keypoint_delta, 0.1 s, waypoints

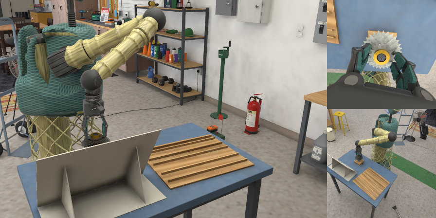R -289 563 1228, 0 100 0, -94 0 -33, 64. Base. Camera 716, 0 35 94, 100 -1 0

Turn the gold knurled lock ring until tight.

R500497501506501501495501497 B500500500
